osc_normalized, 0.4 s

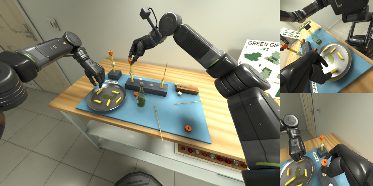R 628 -37 191, -17 52 -84, 95 31 0, 11, tips 16 28 125, 15 63 126, 6 44 69, -10 41 62, -21 40 56. L 592 160 69, -6 4 -100, 49 87 0, 9, tips 15 -29 124, 15 -64 125, 7 -44 74, -9 -40 66, -21 -39 60. Base. Head -8 35. Camera 165 -12 406, 70 -11 -70, -14 -99 2

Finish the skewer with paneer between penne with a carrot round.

[0.002, -0.002, -0.013, 0.000, 0.000, 0.000, 1.00, 0.000, 0.000, 0.000, 0.000, 0.000, 0.000, 0.000, 0.000, 0.000, 0.000, 0.000, 0.000, 0.000, 0.000, 0.000, 0.000, 0.000, 0.000, 0.000, 0.000, 0.000, 0.81, 0.000, 0.000, 0.000, 0.000, 0.000, 0.000, 0.000, 0.000, 0.000, 0.000, 0.000, 0.000, 0.000, 0.000, 0.000, 0.000, 0.000, 0.000, 0.000, 0.000]
